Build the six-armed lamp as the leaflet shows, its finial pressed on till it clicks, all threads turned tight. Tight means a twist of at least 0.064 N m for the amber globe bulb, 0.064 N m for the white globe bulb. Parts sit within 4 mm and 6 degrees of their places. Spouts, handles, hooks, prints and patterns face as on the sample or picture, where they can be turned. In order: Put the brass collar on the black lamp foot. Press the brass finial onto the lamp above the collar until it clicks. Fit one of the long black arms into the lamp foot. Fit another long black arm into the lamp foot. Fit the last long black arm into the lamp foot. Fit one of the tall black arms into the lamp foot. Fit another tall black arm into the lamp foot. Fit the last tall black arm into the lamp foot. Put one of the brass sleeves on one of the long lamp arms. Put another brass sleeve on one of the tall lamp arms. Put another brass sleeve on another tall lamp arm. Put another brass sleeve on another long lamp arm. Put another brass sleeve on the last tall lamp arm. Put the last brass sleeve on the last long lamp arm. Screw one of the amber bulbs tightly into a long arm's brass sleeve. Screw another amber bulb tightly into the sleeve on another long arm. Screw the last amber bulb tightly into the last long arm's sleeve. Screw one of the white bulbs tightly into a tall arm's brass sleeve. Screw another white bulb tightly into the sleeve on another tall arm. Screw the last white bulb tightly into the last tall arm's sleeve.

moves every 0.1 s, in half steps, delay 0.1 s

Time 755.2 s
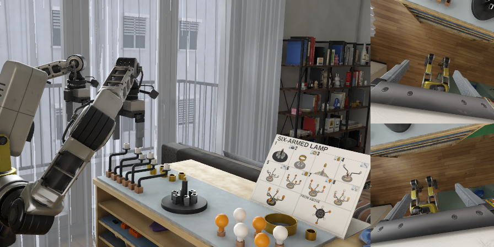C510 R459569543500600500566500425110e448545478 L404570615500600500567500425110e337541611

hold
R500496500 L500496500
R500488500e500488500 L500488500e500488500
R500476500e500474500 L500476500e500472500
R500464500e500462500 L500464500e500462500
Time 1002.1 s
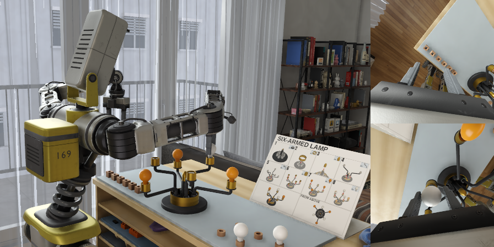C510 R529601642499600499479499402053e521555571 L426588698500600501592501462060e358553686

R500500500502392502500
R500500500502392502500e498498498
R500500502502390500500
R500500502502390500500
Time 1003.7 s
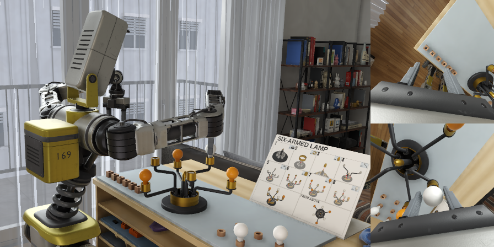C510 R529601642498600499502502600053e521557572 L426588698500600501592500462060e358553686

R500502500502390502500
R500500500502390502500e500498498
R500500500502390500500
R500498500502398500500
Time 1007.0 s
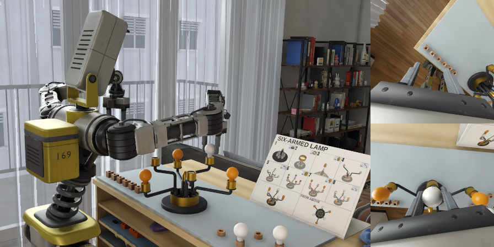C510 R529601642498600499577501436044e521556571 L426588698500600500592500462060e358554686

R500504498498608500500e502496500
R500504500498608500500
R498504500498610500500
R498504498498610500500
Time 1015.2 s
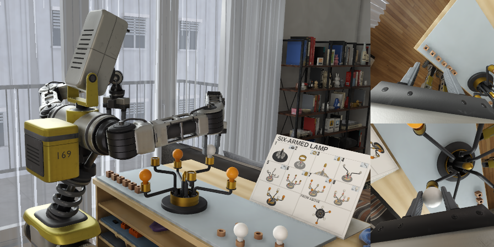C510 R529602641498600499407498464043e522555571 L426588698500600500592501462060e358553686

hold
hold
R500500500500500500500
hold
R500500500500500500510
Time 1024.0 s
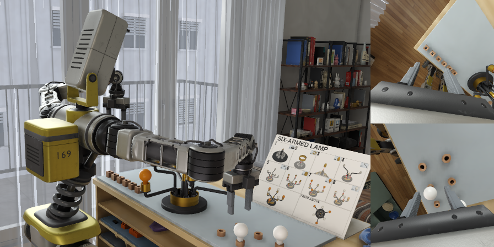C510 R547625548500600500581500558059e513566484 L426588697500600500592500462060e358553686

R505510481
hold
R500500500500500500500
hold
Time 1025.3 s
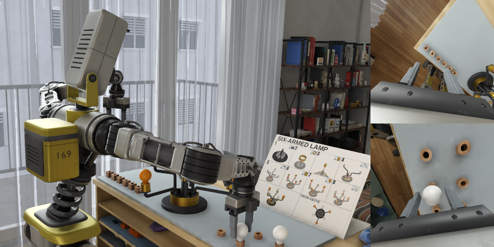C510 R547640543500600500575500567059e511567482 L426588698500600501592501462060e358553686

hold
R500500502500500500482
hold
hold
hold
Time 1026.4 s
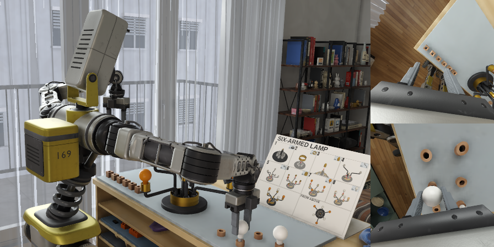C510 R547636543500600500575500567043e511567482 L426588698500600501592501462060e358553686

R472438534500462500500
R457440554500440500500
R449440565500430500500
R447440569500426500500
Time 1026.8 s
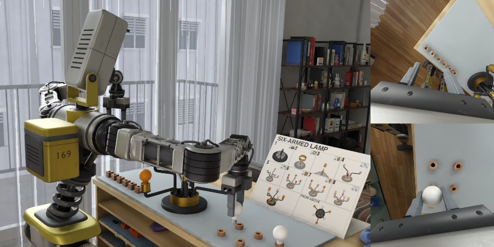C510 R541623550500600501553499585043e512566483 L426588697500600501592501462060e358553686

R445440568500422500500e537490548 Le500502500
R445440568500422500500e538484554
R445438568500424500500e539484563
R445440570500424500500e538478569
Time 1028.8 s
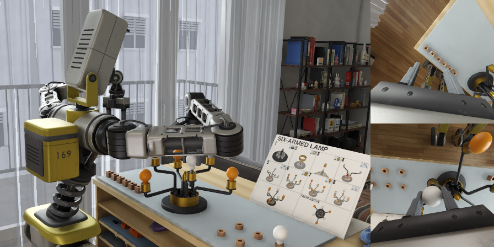C510 R509598590499600501416499555043e531560523 L426588698500600501592501462060e358553686

R500510500
hold
hold
R500502500498544500500e500494498
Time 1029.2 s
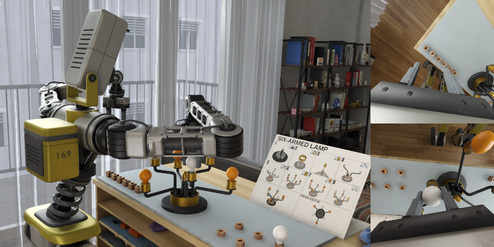C510 R509600590499600501416499555043e531561522 L426588697500600501592500462060e358553686

R500502500498588500500
R500502502498602500500
R502502502498604500500e500492500
R502502500498604500500
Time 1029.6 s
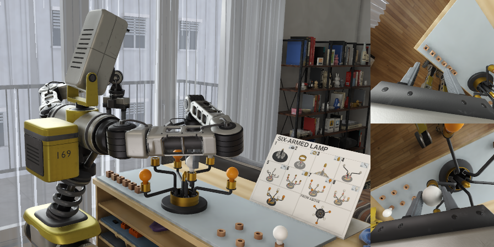C510 R509600590499600501463499593043e531560522 L426588697500600501592501462060e358553686

R500502500498604500500
R500502500498602500500e498488500
R500502500498602502500
R500502502500604502500
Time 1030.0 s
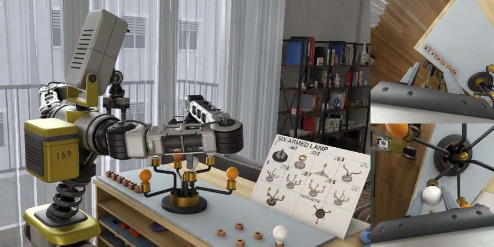C510 R509600590500600501549499587043e531557522 L426588697500600500592500462060e358554686

R500502502500604502500
R500502502500602500500
R502502502500602500500e498488498
R502502500500604500500
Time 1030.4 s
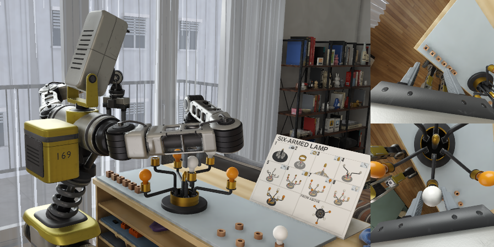C510 R509600590500600501596500527043e530556521 L426588697500600501592500462060e358554686

R502502500500604500500
R502502500500602500500
R502502500500602500500
R500502500500604500500e498490500
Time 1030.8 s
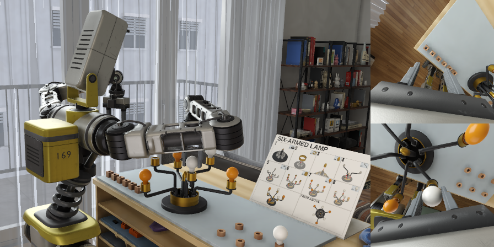C510 R509600590500600501592501460043e530555521 L426588697500600501592501462060e358554686

R500502500500604500500
R502502500498602500500
R502502498498602500500
R500502498498604500500e498488500
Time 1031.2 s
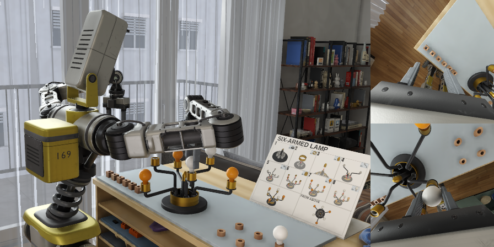C510 R509600590500600501527501404044e530553521 L426588698500600501592501462060e358554686

R500502498498604502500
R500502500500602502500
R500502500500602500500
R500502500500604500500
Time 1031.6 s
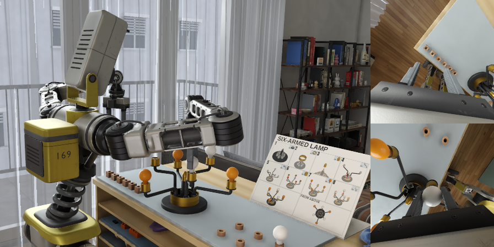C510 R509600590500600501460501408043e530552520 L426588697500600501592501462060e358554686

R500502502500596500500e498488500
R500502502500560500500
R500502502500522500510
hold
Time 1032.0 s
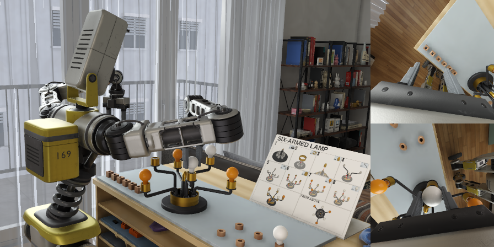C510 R509601590500600500417500444043e529550520 L426588697500600501592500462060e358553686

hold
R500500500500498500500
R500498500500490500500
R500498500500454500500
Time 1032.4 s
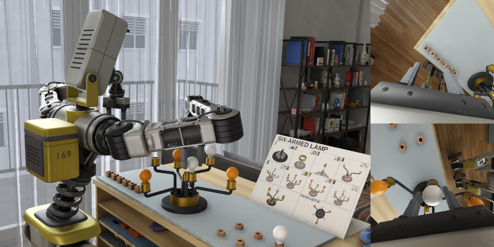C510 R509601590500600500418500443053e529550521 L426588698500600501592501462060e358554686

R500500500500412500500
R502500500500394500500
R502500500500392500500e502508498
R500500500502390498500
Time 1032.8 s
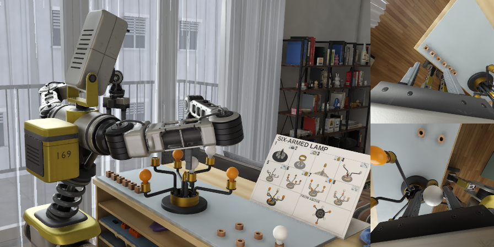C510 R510601590500600500479500402053e530552521 L426588698500600501592501462060e358553686

R500500500502390498500
R500500500500390500500e500502502
R500500500498392500500
R500500502500392498500
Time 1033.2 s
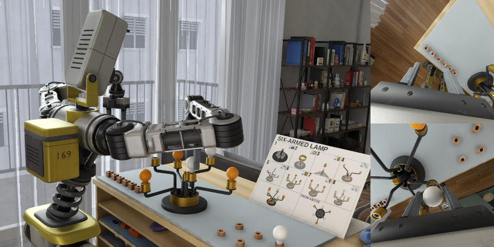C510 R509601590500600501549501413053e530553521 L426588698500600500592501462060e358554686

R500500502500390500500
R500500500500390500500
R500500500500390500500e500502500
R498502500500390498500
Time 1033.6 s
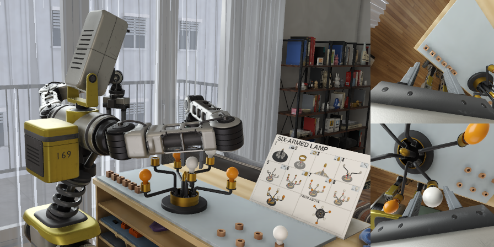C510 R509601590500600501599500488053e530555521 L426588698500600501592501462060e358554686

R498500500500390498500
R500500500500392500500
R500500500500392500500e502506500
R500500500500390500500
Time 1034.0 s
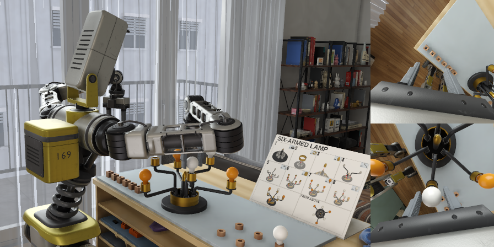C510 R509601590499600501582500557053e530557522 L426588698500600501592500462060e358554686

R498500500500390500500
R500502500500390500500
R500500498502390498500e498500498
R500500498502392498500
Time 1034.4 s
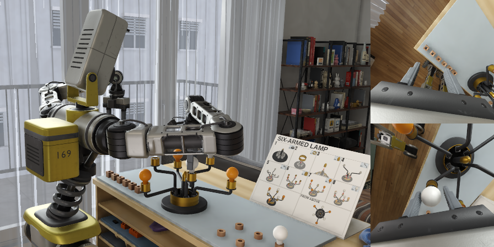C510 R509601590499600501502499600053e531559522 L426588698500600500592501462060e358554686

R500500500500392500500
R500500500500390500500
R500500500500390500500
R500500498500390498500e500500500
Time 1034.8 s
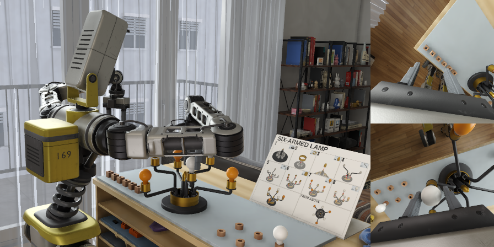C510 R509601590499600500435499576053e531560522 L426588698500600500592500462060e358554686

R500500500500390498500
R500500500500390500500
R500500500500398500500
R502500500502438500500
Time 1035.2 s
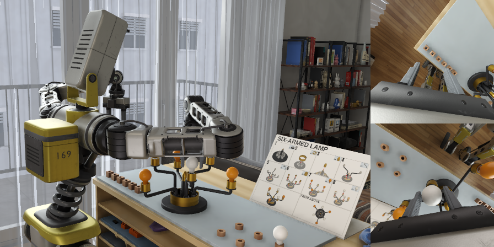C510 R509601590500600500400500503053e531561523 L426588698500600501592501462060e358554686

R500500500500478500500
hold
hold
R500500500500502500488
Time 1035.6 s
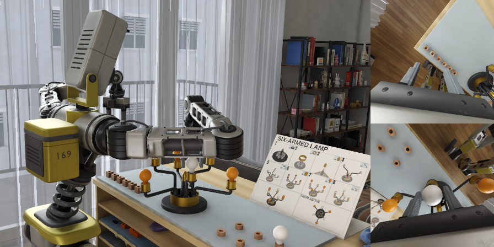C510 R509601590500600500401500484053e531562523 L426588698500600500592501462060e358554686

hold
hold
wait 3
R500500500500546500500
R500500500500592500500e498488498
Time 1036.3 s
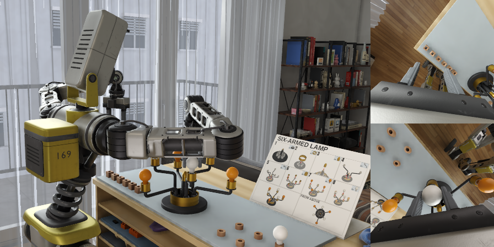C510 R509601590500600500401500490044e531562523 L426588698500600501592501462060e358554686

R500500500500608500500
R500500500500610500500
R500502500500610500500
R500502500500610500500
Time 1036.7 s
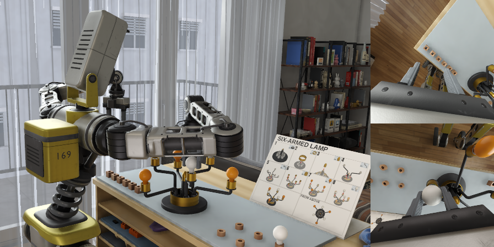C510 R509601590499600500418499557044e531560522 L426588698500600500592500462060e358554686

R500502500500610500500e498490498
R500502500498608500500
R500502502498608502500
R502502502498610502500
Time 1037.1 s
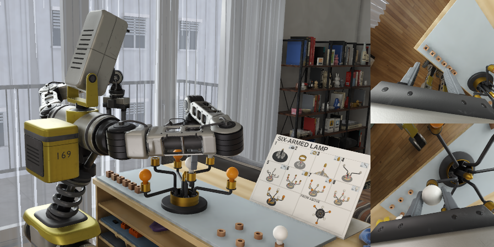C510 R509601590499600501497499600044e531559522 L426588697500600501592500462060e358554686

R502502500500610500500e498490498
R500502500500610500500
R500502502500610500500
R502502502498610502500
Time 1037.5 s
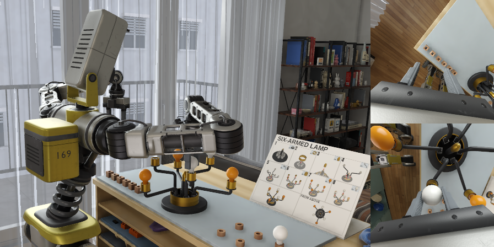C510 R509601590500600501573499569044e531557521 L426588697500600501592501462060e358553686

R502502502500608502500e498490500
R500504502500608500500
R500504502500610500500
R502504502500610500500
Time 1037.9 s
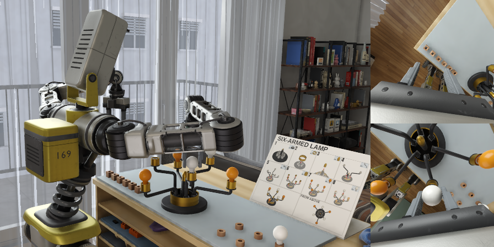C510 R509601590500600501600500504044e530556521 L426588697500600501592501462060e358553686

R502504500500610500500e498492500
R502504500500610500500
R500502500500610502500
R500502500500610502500e498490500
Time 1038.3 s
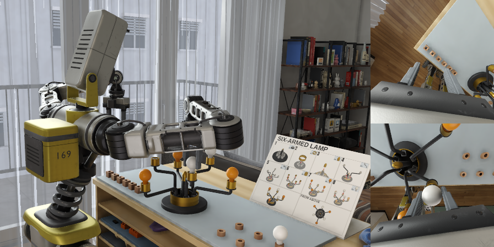C510 R509601590500600501562501421044e530555521 L426588697500600501592500462060e358554686

R502502500498610500500
R500502500498608500500
R500502500500608500500
R500502498500610500500e496486497
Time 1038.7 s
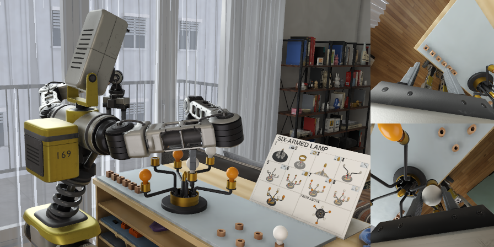C510 R509601590500600501494501400044e530553521 L426588698500600501592500462060e358553686

R500500500500610500500
R500500500500602502500
R500500500500564502500
R500500500500522500510
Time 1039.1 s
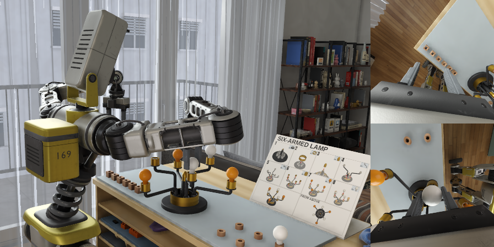C510 R509601590500600500423500436044e529551520 L426588698500600500592500462060e358554686

hold
hold
hold
R500500500500492500500
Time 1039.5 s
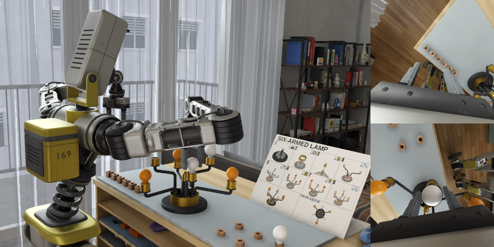C510 R509601590500600500417500444054e529551520 L426588698500600501592500462060e358554686

R500500500500454500500
R502500500500412500500
R502500500500394498500e502506500
R500500500500392498500
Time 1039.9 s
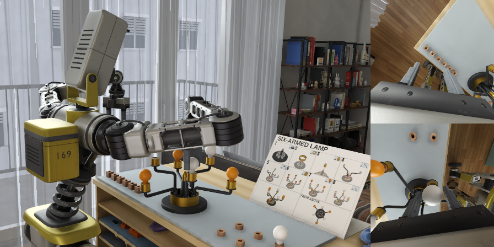C510 R510601590500600500459500409054e530552521 L426588698500600501592501462060e358553686

R500500502500390500500
R500500502500390500500e502508500
R500500500500392500500
R500500500500392500500
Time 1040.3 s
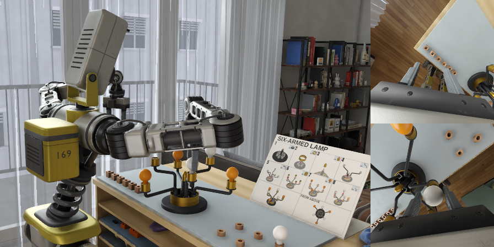C510 R509601590500600501530501405054e530554521 L426588698500600500592501462060e358553686

R500500500500390500500e500502498
R500500500500390498500
R498500500500390498500
R498500500500390500500
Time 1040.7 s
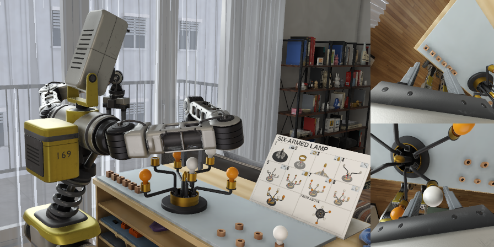C510 R509601590500600501595500468054e530555521 L426588698500600500592500462060e358553686

R500500502500390500500
R500500500500392500500e500500500
R500500500500392500500
R500500500500390500500
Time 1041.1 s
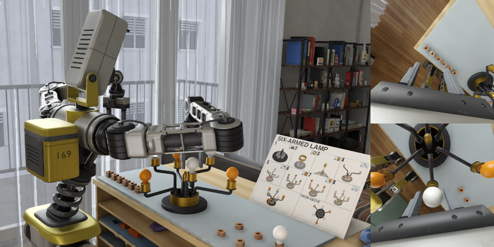C510 R509601590499600501588500548054e530557521 L426588698500600501592500462060e358553686

R500502500500390498500
R500500500502390498500
R498500500500390500500e502506500
R500500498500392500500
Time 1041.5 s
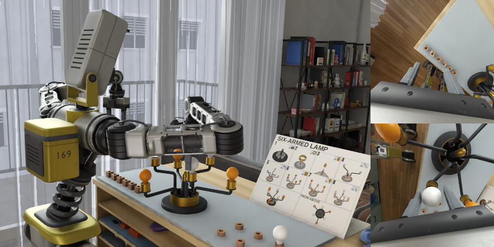C510 R509601590499600501532499595054e531559522 L426588698500600501592501462060e358553686

R500500500500392500500
R500500500500390498500e500502502
R500500500502390498500
R500500498500390500500
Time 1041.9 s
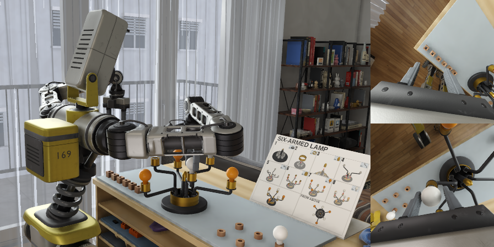C510 R509601590500600501452499588054e531560522 L426588698500600500592501462060e358554686

R500500498500390500500
R500500500500390500500e499500504
R500500500500390500500 Le498496500
R500500500500398500500
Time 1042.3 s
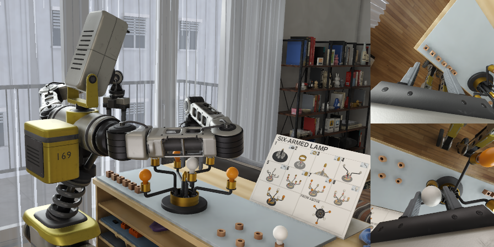C510 R509601590499600500403499523054e531561522 L426588698500600500592501462060e358554686

R500500500502438500500
R500500500500478500500
hold
R500500500
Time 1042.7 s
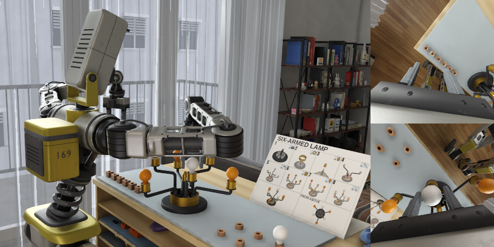C510 R509601590500600500401500484054e531561523 L426588698500600501592501462060e358553686

R500500500500502500488
hold
hold
hold
R500500500500546500500
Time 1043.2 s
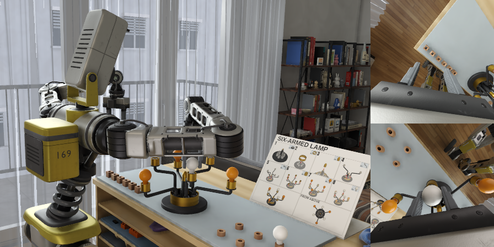C510 R509601590500600500401500485043e531561523 L426588698500600501592501462060e358553686

R500502500500592500500
R500502500500608500500
R500502500500610500500
R500502500500610500500
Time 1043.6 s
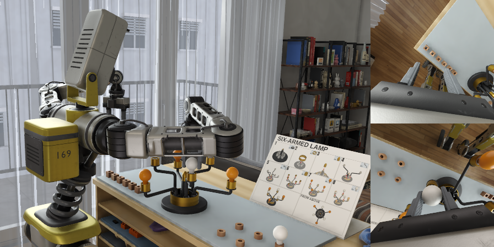C510 R509601590499600500412499548043e531561522 L426588697500600501592500462060e358553686

R500502500498610500500
R500502502498610500500e500490500
R502502502498608500500
R502502502500608500500
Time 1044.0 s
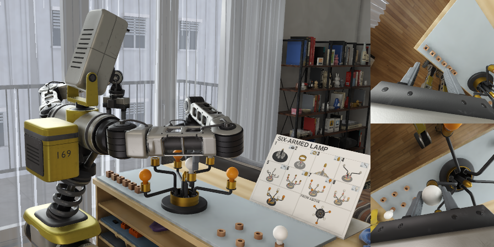C510 R509601590499600501477499597043e531559522 L426588697500600501592501462060e358553686

R500502500500610500500e498494498
R500502500498610500500
R500502502498610500500
R502502502500610500500e498488498
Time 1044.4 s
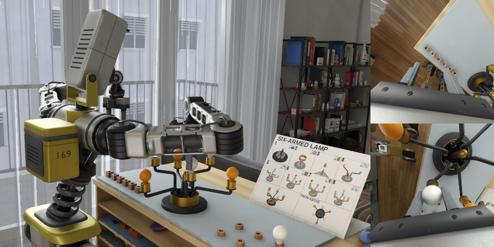C510 R509601590500600501548499588043e531558521 L426588697500600501592501462060e358553686

R502502502500610500500
R502502502500610502500
R502502502500610500500
R502504500500610500500
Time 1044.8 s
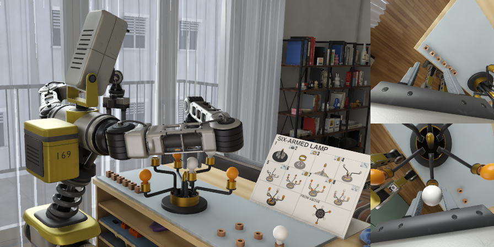C510 R509601590499600501597500524043e530557521 L426588697500600501592500462060e358554686

R500504500500608500500e498490498
R502504500500608500500
R502502502500610500500
R500502500500610500500
